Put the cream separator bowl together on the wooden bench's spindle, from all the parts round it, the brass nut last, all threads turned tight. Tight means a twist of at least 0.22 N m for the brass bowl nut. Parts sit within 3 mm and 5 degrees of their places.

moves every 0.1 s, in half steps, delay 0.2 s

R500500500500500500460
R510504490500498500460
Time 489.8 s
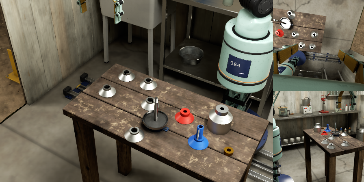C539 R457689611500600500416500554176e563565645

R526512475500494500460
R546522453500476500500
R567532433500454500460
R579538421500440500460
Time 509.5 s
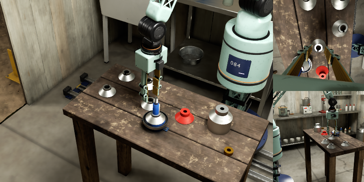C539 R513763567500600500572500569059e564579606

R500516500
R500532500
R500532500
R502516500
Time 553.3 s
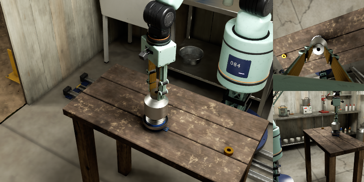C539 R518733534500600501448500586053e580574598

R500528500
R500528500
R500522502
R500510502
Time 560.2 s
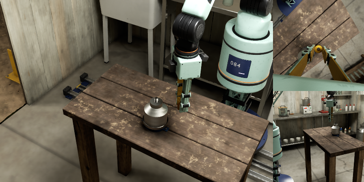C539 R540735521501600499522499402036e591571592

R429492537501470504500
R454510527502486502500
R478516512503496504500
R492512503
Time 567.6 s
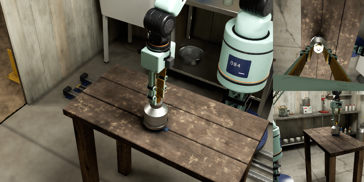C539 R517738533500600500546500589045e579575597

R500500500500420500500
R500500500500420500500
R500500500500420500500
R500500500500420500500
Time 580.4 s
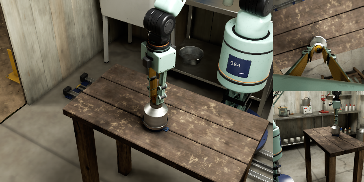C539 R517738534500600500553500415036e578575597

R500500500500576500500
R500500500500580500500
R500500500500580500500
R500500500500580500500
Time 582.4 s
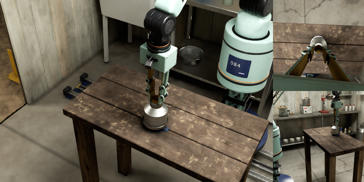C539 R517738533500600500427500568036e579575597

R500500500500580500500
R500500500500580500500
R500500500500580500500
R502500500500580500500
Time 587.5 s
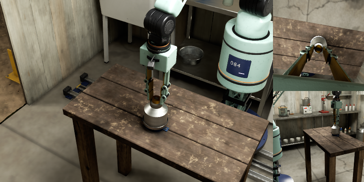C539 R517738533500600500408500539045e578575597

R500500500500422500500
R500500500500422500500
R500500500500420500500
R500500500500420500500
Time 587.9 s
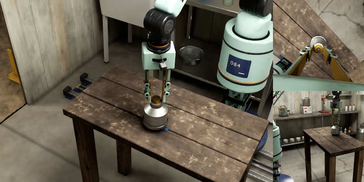C539 R517738533500600500402500480045e578575597

R500500500500420500500
R500500500500420500500
R500500500500420500500
R500500500500420500500
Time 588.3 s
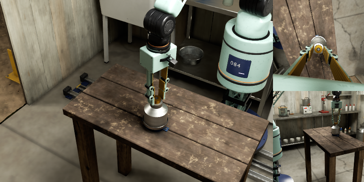C539 R517738533500600500432500427045e578575597

R500500500500420500500
R500500500500422500500
R500500500500422500500
R500500500500420500500
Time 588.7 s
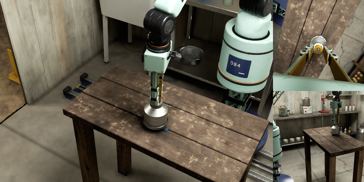C539 R517738533500600500486500401045e578575597

R500500500500420500500
R500500500498430500500
R500500500498462500500
R500500500500488500500
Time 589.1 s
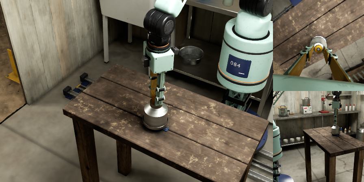C539 R517738533500600500544500410045e578575597

R500500500
hold
R500498500500502500478
hold
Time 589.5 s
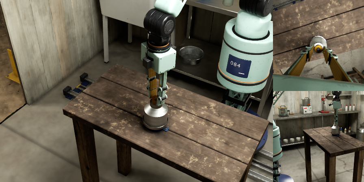C539 R517738533500600500554500416045e578575597

hold
hold
hold
hold
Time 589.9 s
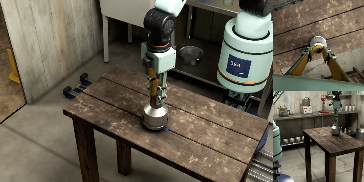C539 R517738534500600500553500415036e578575597

R500500500500510500500
R500502500500540500500
R500502500500568500500
R502502500500578500500
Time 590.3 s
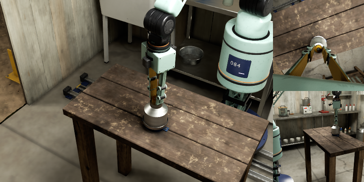C539 R517738534500600500547500412036e578575597

R502502500500580500500
R500502500500580500500
R500502500500580500500
R500502500500580500500
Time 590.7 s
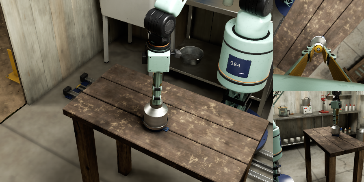C539 R517738534500600500483500402036e579575597

R500502500500580500500
R500502500500580500500
R500502500500580500500
R500502500500580500500
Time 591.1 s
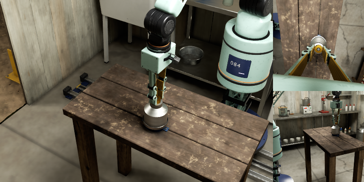C539 R517738534500600500429500430036e579575597

R500502500500578500500
R500502500500578500500
R500502500500580500500
R500502500500580500500
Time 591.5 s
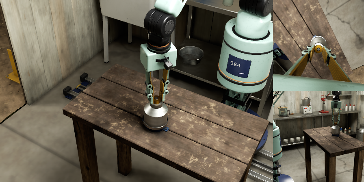C539 R517738534500600500403500475036e579575597

R500502500500580500500
R500502500500580500500
R500502500500580500500
R500502500500580500500
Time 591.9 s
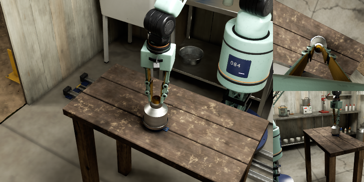C539 R517738534500600500406500535036e578575597

R500502500500580500500
R500502500500580500500
R500502500500580500500
R500502500500580500500
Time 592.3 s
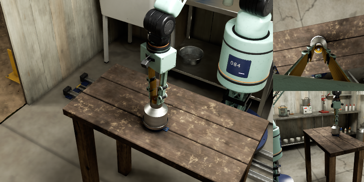C539 R517738533500600500450500587036e578575597

R500502500500580500500
R500502500500578500500
R500502500500578500500
R500502500500580500500
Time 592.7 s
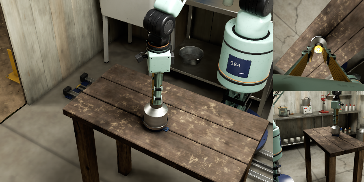C539 R517739533500600500501500600036e578575597

R500502500500580500500
R500502500500580500500
R500502500500580500500
R500502500500580500500
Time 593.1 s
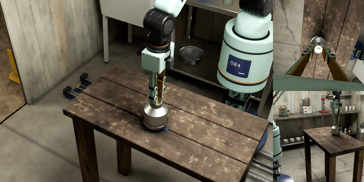C539 R517739534500600500557500582036e578575597

R500502500500580500500
R500502500500580500500
R500502500500580500500
R500502500500580500500
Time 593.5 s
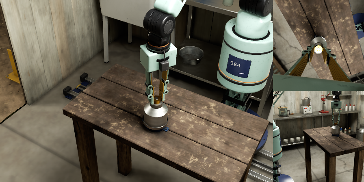C539 R517739534500600500596500527036e578575597

R500502500500580500500
R500502500500580500500
R500502500500564500500
R500500500500532500500
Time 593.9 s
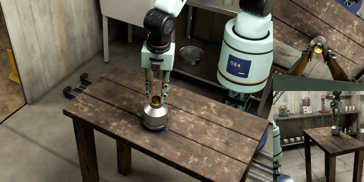C539 R517739534500600500594500466036e578575597

hold
hold
R500500500500500500510
R500500500500500500509
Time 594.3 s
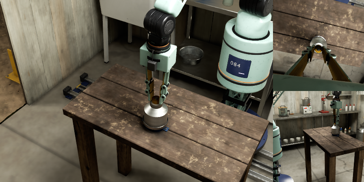C539 R517739534500600500588500453036e578575597

hold
hold
R500500500500496500500
R500500500500468500500
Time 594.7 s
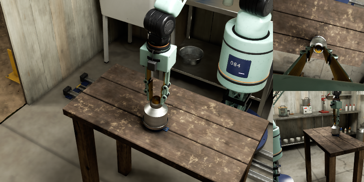C539 R517739534500600500588500453045e578575597

R500500500500438500500
R500500500500424500500
R500500500500420500500
R500500500500420500500
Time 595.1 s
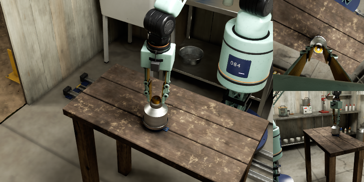C539 R517739534500600500598500482045e578575597

R500500500500422500500
R500500500500422500500
R500500500500420500500
R500502500500420500500
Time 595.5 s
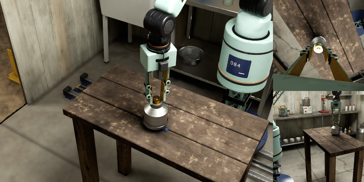C539 R517739534500600500588500548045e578575597

R500502500500422500500
R500500500500422500500
R500498500500420500500
R500500500500420500500
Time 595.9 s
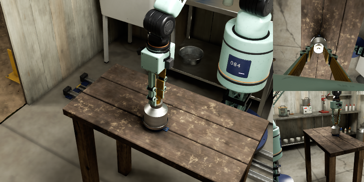C539 R517739534500600500545500589045e578575597

R500500500500422500500
R502500500500422500500
R502500500500420500500
R500500500500420500500
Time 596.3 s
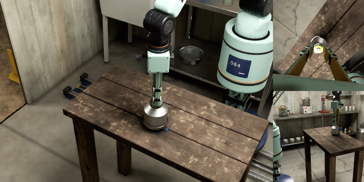C539 R517739533500600500486500599045e578575597

R498500500500422500500
R500500500500422500500
R500500500500420500500
R500500500500428500500
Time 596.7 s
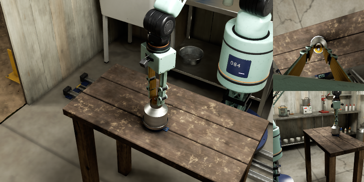C539 R517739533500600500432500573045e578575597

R500500500500458500500
hold
hold
R500500500500502500478
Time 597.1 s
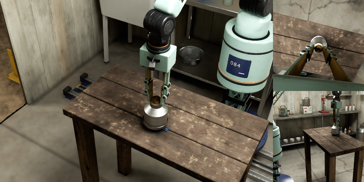C539 R517739533500600500411500546045e578575597

hold
hold
hold
hold
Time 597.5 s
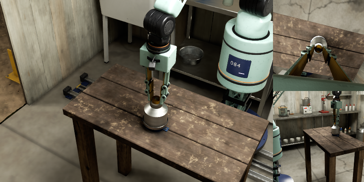C539 R517739534500600500412500547036e578575597

R500500500500520500500
R500500500500552500500
R500500500500574500500
R500500500500580500500
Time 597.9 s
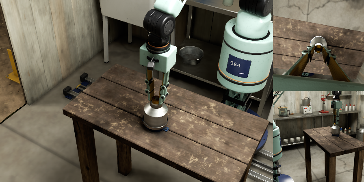C539 R517739534500600500422500562036e578575597

R500500500500580500500
R502500500500580500500
R502500500500580500500
R500500500500580500500
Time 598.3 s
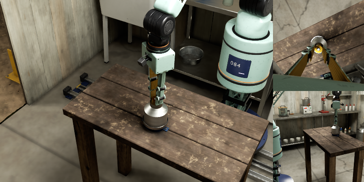C539 R517739534500600500464500593036e578575597

R500500500500580500500
R500500500500580500500
R500500500500578500500
R500500500500578500500
